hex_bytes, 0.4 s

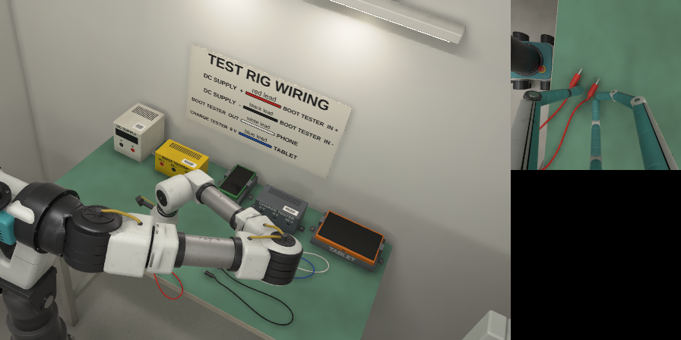R -124 1206 926, -17 97 19, 76 1 65, 18, tips 0 -31 199, 6 4 200, -6 4 200. Base. Camera 1233, 11 68 73, 99 -16 0

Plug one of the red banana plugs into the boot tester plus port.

7F1807857800800800E6A800800800800800800800800800800800800
